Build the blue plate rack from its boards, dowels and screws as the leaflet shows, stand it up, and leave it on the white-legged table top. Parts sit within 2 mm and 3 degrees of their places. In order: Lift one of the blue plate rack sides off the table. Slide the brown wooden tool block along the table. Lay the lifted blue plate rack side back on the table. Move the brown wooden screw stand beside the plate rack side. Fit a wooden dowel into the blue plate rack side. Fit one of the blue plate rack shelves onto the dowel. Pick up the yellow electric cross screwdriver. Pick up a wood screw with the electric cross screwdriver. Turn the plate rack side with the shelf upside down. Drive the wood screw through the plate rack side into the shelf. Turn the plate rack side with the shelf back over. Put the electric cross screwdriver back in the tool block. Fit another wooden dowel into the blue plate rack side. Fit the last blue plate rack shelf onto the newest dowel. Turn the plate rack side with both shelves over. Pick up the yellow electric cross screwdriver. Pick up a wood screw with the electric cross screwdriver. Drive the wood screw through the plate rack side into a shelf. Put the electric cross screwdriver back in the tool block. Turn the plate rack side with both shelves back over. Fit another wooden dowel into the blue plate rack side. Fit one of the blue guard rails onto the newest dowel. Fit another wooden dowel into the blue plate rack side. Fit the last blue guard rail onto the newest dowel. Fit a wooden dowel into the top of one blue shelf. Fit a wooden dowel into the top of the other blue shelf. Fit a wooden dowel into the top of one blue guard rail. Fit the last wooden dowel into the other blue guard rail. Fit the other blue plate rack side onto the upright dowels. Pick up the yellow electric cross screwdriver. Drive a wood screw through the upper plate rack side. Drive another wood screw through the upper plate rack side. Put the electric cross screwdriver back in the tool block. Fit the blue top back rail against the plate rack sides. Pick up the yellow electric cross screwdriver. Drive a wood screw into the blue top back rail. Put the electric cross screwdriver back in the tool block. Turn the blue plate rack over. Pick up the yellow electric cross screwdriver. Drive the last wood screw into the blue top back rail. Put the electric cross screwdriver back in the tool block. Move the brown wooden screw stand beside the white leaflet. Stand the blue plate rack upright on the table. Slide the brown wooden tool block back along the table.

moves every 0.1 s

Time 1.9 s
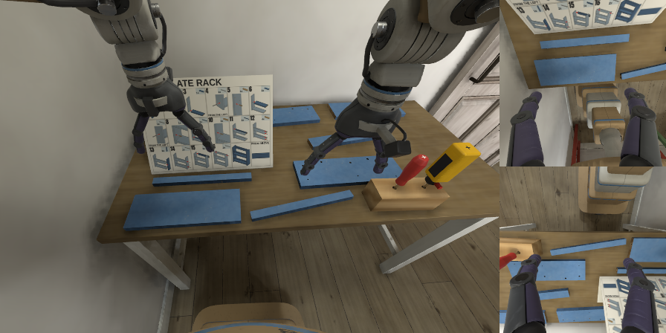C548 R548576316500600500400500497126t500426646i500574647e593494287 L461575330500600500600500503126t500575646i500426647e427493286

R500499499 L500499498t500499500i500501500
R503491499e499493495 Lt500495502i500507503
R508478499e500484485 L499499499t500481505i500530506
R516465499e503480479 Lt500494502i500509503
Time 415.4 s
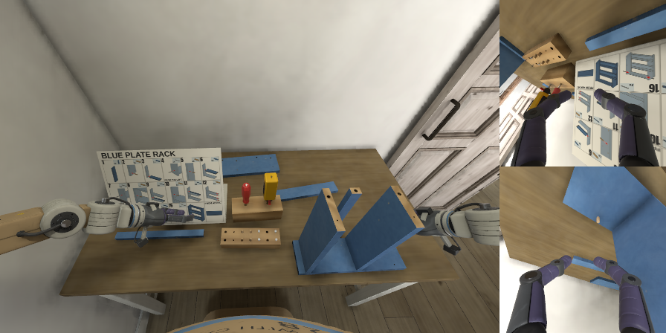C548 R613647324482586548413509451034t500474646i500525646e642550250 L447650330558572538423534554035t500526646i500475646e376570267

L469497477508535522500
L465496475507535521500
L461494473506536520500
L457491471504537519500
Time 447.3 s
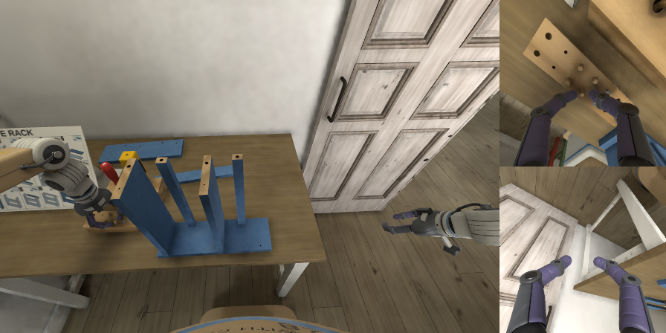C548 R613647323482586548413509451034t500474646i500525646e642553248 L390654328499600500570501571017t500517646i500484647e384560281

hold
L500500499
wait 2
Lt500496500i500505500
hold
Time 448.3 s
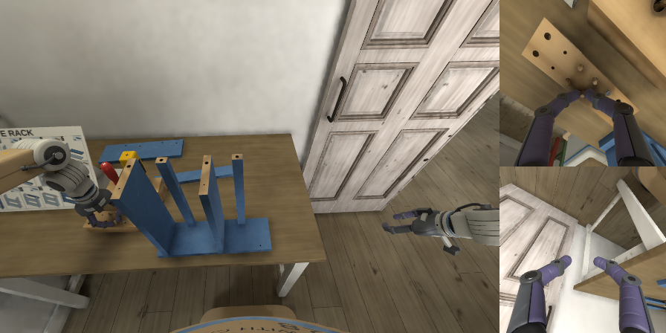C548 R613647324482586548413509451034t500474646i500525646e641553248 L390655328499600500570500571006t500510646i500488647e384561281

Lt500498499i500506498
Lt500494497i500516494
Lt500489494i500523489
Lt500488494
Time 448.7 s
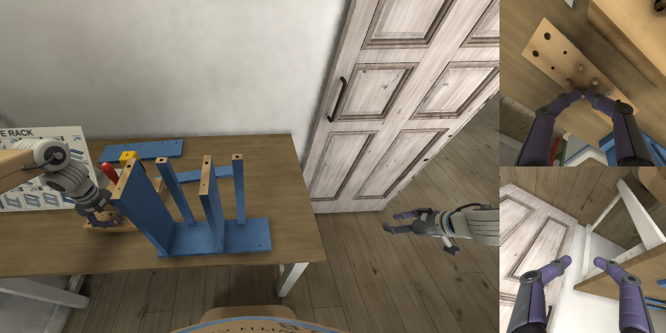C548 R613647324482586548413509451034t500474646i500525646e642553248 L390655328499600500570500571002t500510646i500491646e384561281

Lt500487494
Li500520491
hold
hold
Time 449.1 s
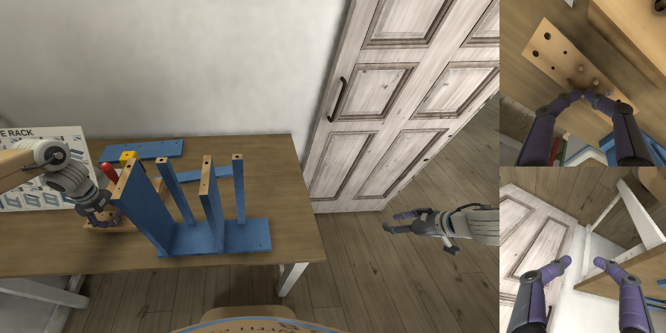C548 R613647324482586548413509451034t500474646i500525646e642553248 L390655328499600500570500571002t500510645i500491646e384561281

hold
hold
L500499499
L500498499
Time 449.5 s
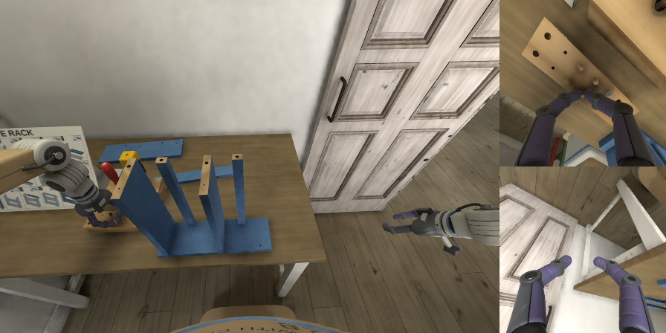C548 R613647324482586548413509451034t500474646i500525646e642553248 L390655328499600500570501571002t500510645i500491646e384561281

L500496499
L500495499
L500494499
L500493499
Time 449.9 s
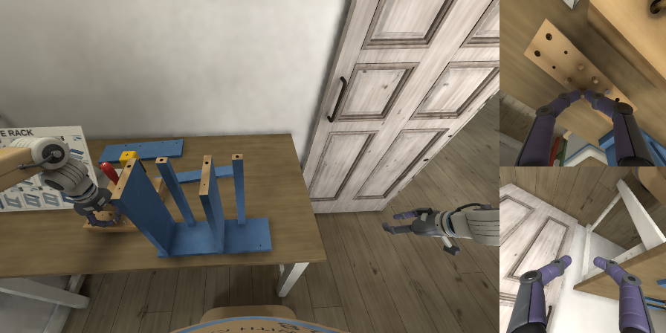C548 R613647324482586548413509451034t500474646i500525646e642553248 L390653328499600500570501571002t500510645i500491646e384560281

L500491499
L500490498
L500490498
L499490498
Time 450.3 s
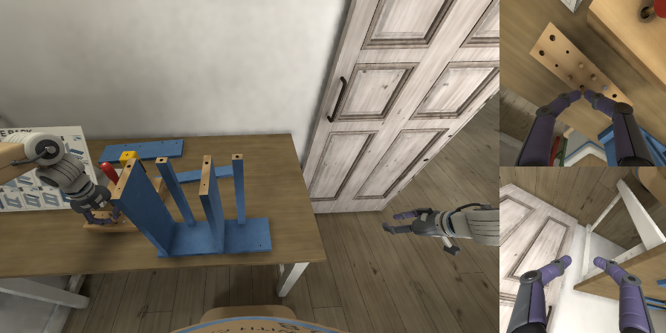C548 R613647324482586548413509451034t500474646i500525646e642553248 L390650328499600500570500571002t500510645i500491646e382558280

L500493499
hold
hold
hold
L499492498
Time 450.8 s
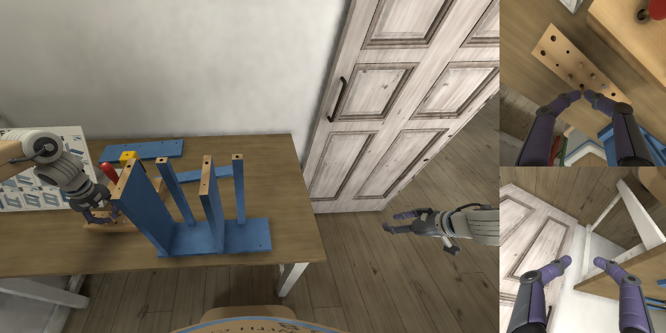C548 R613647323482586548413509451034t500474646i500525646e642553248 L390649328499600500570501571002t500510645i500491646e382558280

L501484498
L507475494e493485497
L515468489500500499500e490478496
L522458485501498498500e487469493
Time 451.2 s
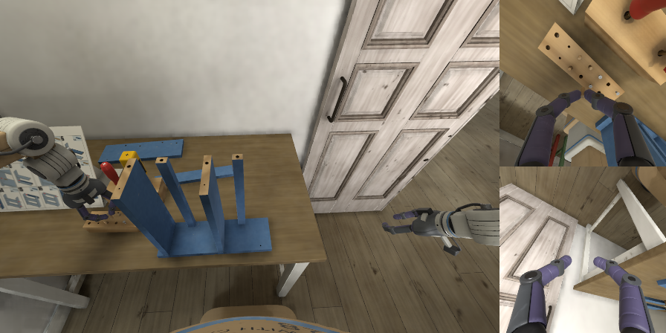C548 R613647323482586548413509451034t500474646i500525646e642553247 L393639326500600501570500571002t500510645i500491646e378551278

L525452482501497497500e488465492
L525448480501495496500e489461491
L525447480501493494500e490460488
L523446480502491492500e492460484
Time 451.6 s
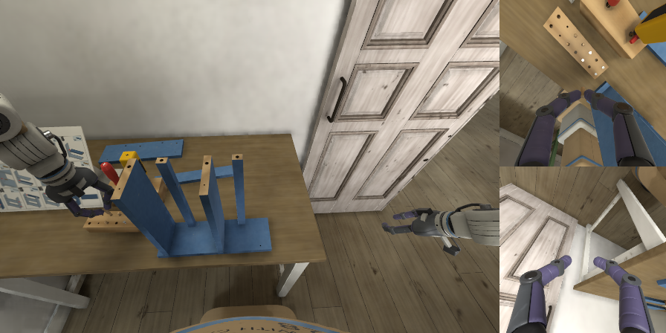C548 R613647324482586548413509451034t500474646i500525646e642553248 L404618319505600505565494576002t500510645i500491646e372535273

L522445480503489491500e490463478
L520445480504487489500e489466471
L518445481505485487500e488474466
L516445481505483485500e487484462
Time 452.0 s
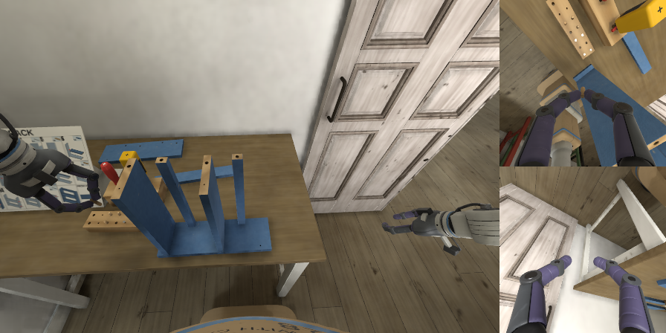C548 R613647324482586548413509451034t500474646i500525646e642553248 L412597312515598513550481584002t500510645i500491646e367521260

L514444482506483484500e487493461
L511445484508487486500
L508447487510496490500
L505453493510515500500
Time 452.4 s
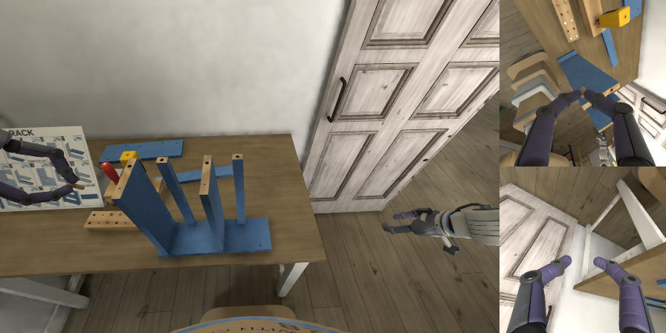C548 R613647324482586548413509451034t500474646i500525646e642553248 L418571305531590531526461588002t500510645i500491646e362521245

L503459500510533510500e509474503
L503473506506540516500e517460512
L503487509502540518500e524458520
L505496511500539518500e529459524
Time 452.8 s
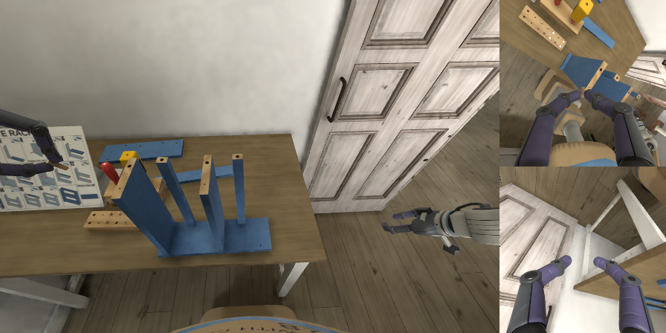C548 R613647324482586548413509451034t500474646i500525646e642553248 L419560307528593523574464557002t500510645i500491646e368507249

L506501512499538517500e534462527
L508505514498537516500
L512510517497538515500
L518516522497540514500
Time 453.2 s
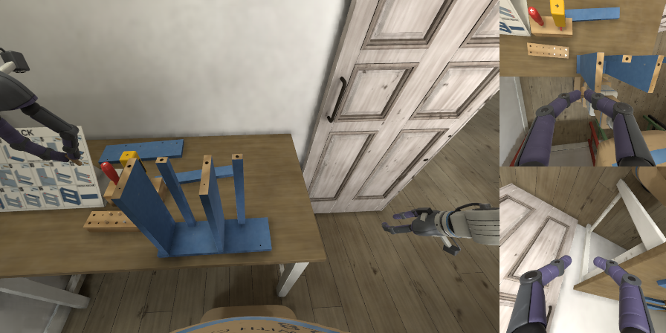C548 R613647324482586548413509451034t500474646i500525646e642553248 L423563314512599507599488506002t500510645i500491646e384493263

L524521525497540513500
L526522524498533508500
L524520520500524504500
L513512511501513501500
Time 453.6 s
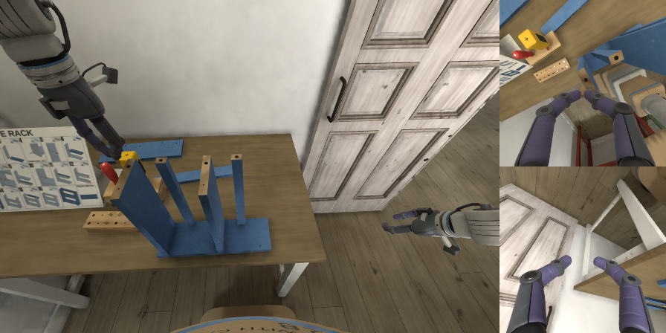C548 R613647323482586548413509451034t500474646i500525646e641553247 L433572324499600500591500458002t500510645i500491646e403492278

hold
L498499498
hold
L500500499
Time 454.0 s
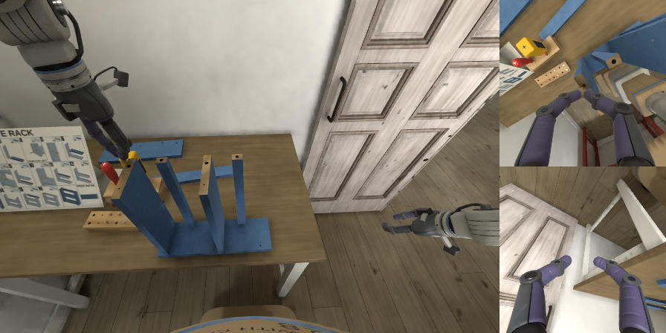C548 R613647324482586548413509451034t500474646i500525646e641553248 L434573325500600500589500455002t500510645i500491646e404492279

L500503499
L500506497
L499506497
L499504498
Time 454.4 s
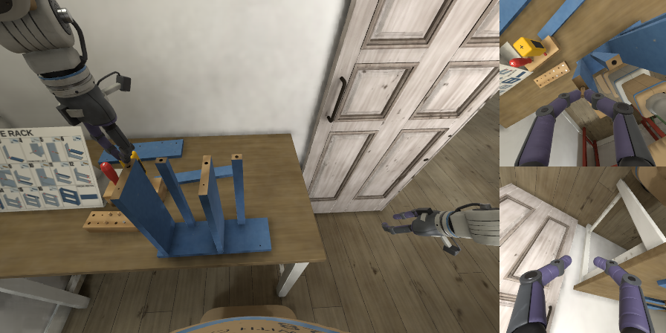C548 R613647324482586548413509451034t500474646i500525646e641553248 L435575324500600501589500455002t500510645i500491646e403493279

L499502498
L499502498
L499502499
L498503499
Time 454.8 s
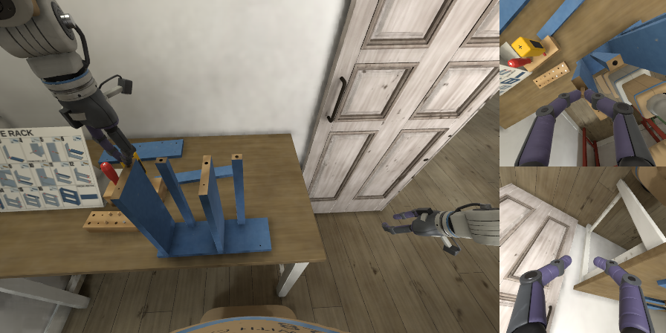C548 R613647324482586548413509451034t500474646i500525646e641553248 L435576324500600501589500455002t500510645i500491646e402494280

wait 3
L498500498t500493497i500510495
L498499498t500499500i500501500
Lt500502500i500498500
R499498499 Lt500504500i500496500
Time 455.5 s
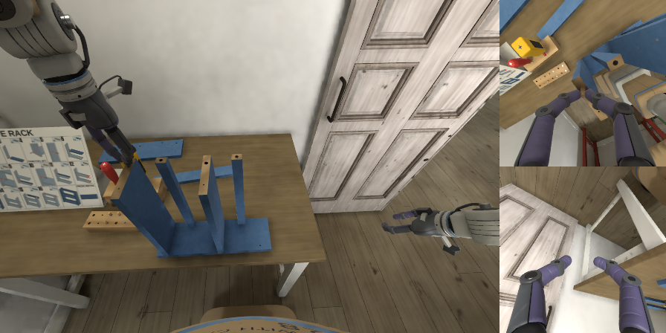C548 R613647324482586548413509451034t500474646i500525646e641553248 L434577324500600501589500455004t500511646i500490646e402494280

Lt500510500i500489500
L499500499t500519499i500482500
L499507499t500514500i500486500
L499515498t500507500
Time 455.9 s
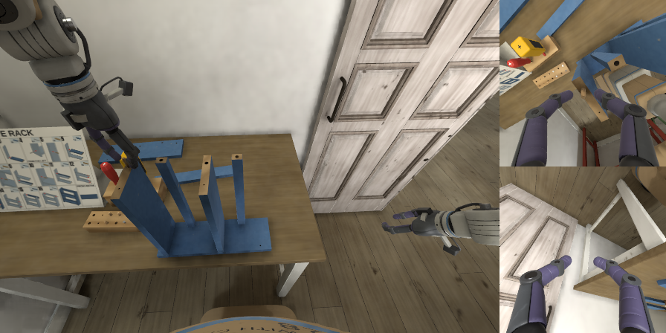C548 R613647324482586548413509451034t500474646i500525646e641553248 L435577324500600501589500455032t500526646i500477647e402495281

L499520498
L499522498
L499527498e500512509
L499530498500500500500
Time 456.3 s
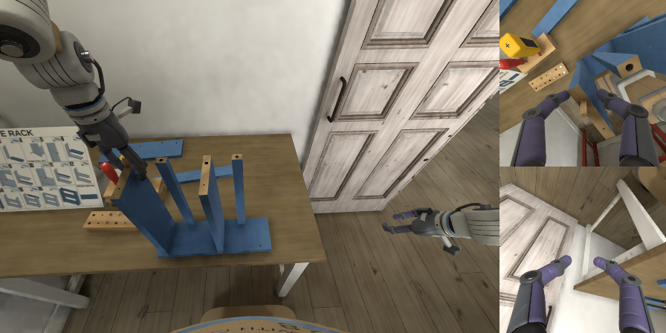C548 R613647324482586548413509451034t500474646i500525646e641553248 L435589324500600500589500455040t500529646i500472646e401500284

L499529498e498520512
L499527498e495523511
L499520499e497518508
L499513499
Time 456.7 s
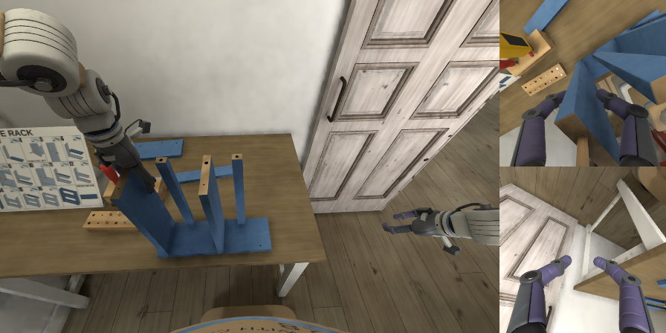C548 R613647324482586548413509451034t500474646i500525646e641553248 L435599324500600500589500455040t500529646i500472646e400507288

L498513498
L498516498
L498519498
L498520498
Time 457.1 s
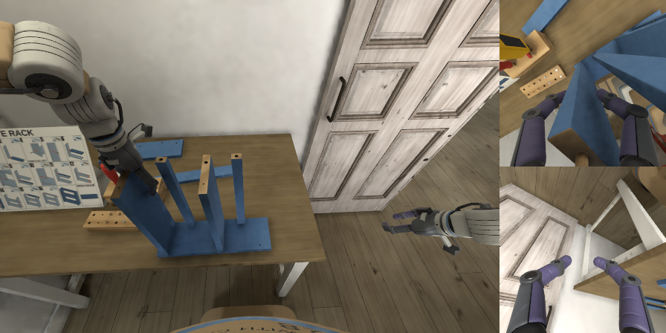C548 R613647324482586548413509451034t500474646i500525646e641553249 L435603325500600501589500455040t500529646i500472646e399510289

L497518498
hold
hold
L497498497
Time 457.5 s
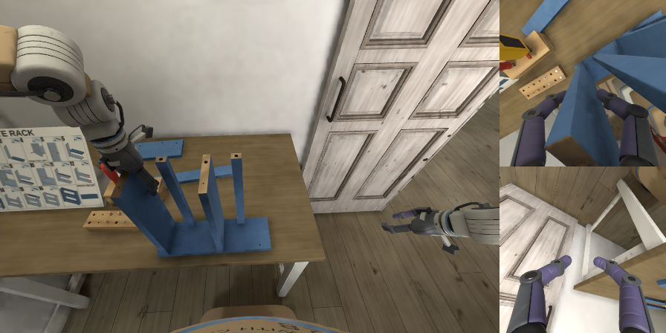C548 R612647325482586548413509451034t500474646i500525646e641554249 L434604326500600502589500455040t500529646i500472646e398510290

L497481497
L499466498
L501458497
L500455496
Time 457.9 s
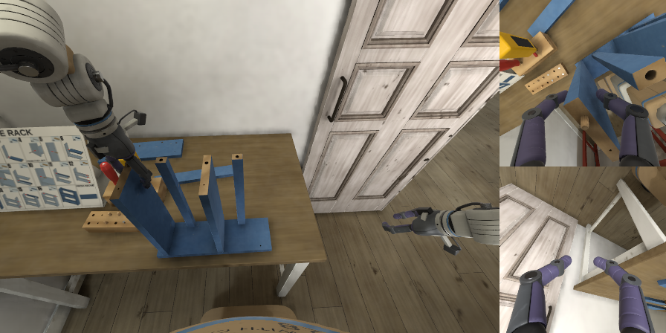C548 R613647323482586548413509451034t500474646i500525646e642553247 L435592324500600501589500455040t500529646i500472646e399503285

L499457498
L499458499
L499461499e513476489
L499475499e511483492
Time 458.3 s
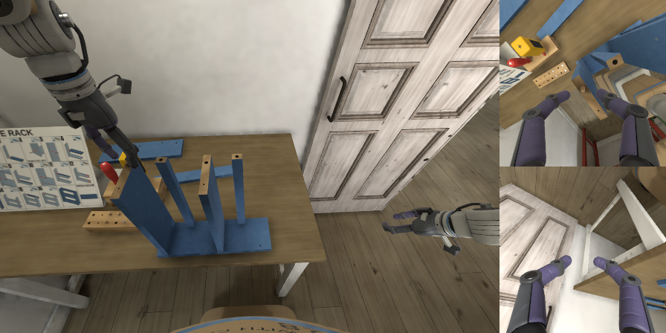C548 R613647324482586548413509451034t500474646i500525646e641553248 L435574324500600501589500455040t500529646i500472646e402494280

Le507494498
L499499499
hold
hold
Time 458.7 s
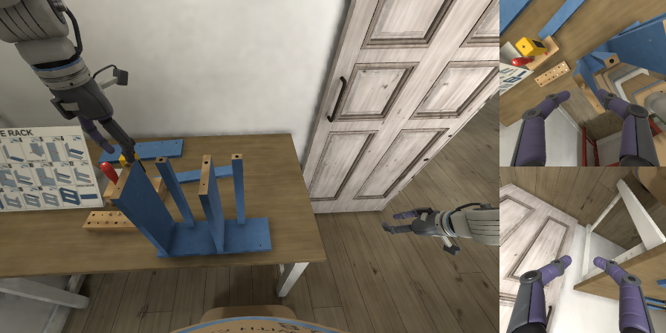C548 R613647324482586548413509451034t500474646i500525646e641553248 L435572324500600500589500455040t500529646i500472646e403492279

hold
hold
L498500498
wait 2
L499499499
hold
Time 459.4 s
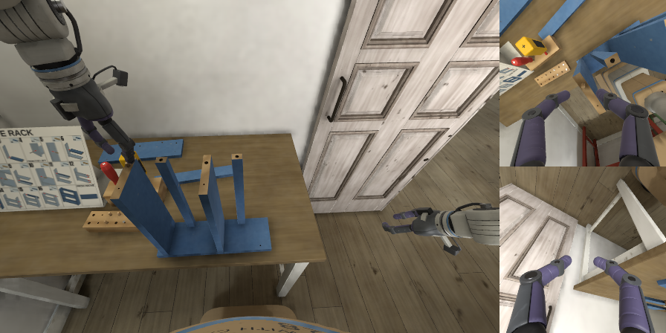C548 R613647324482586548413509451034t500474646i500525646e641553248 L434572324500600500589500455040t500529646i500472646e403492279

L495496505502497497500t500488500i500511500
L487492517506491493500t500497499i500505499
L476489528509484490500t500497500i500503500
L465490535511479487500t500495500i500504500
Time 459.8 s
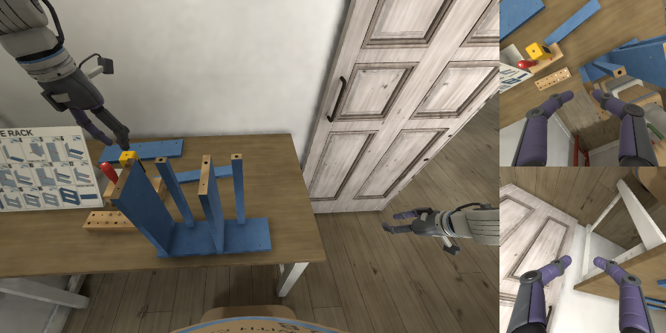C548 R613647324482586548413509451034t500474646i500525646e641553248 L431570330506600506593496463029t500523646i500478646e397494277

L456494536511476487500t500496501
L452501531510475489500t500495500i500504500
L450509526508475491500t500496499i500506499
L449515520506476493500t500490496i500513495
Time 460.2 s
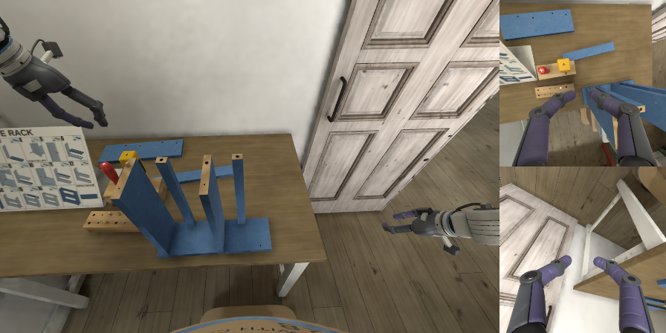C548 R613647324482586548413509451034t500474646i500525646e642553248 L411570346519595526598480501018t500518646i500483646e385502273

L448522513503477495500t500497499i500504499
L449529507501478496500t500503502i500496502e483527500
L451534503500479498500t500505502e484531501
L454537498498480499500
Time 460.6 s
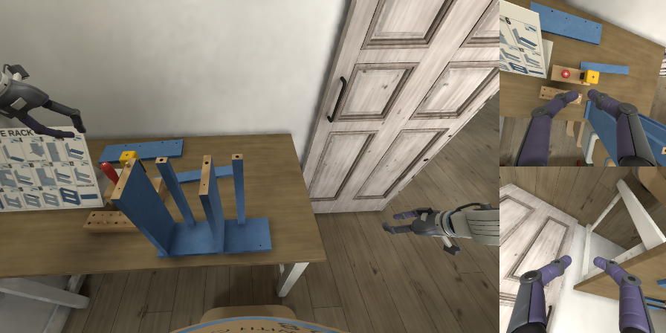C548 R613647324482586548413509451034t500474646i500525646e642553248 L391580351516593533592474528013t500516646i500486646e377514272

L459539493497481500500t500501500
L463542489496482502500
L467545485494484502500
L472547482493485503500
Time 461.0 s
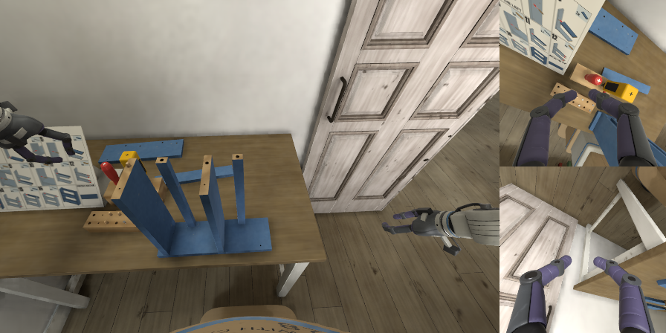C548 R613647324482586548413509451034t500474646i500525646e642553248 L374598348507595531581477554018t500517646i500483647e374523273

L479548480493487503500
L486549478492490503500
L495549477491492503500
L506551477490494503500
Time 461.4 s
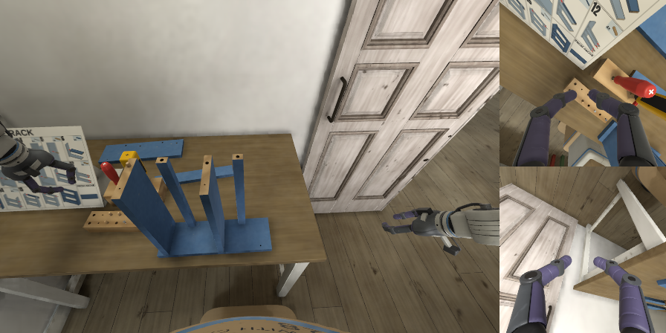C548 R613647324482586548413509451034t500474646i500525646e642553248 L366620340499598519571487570018t500517646i500483647e375533276

L518549479491497501500
L528546480491500499500
L532538483492502498500
L532529486494503497500
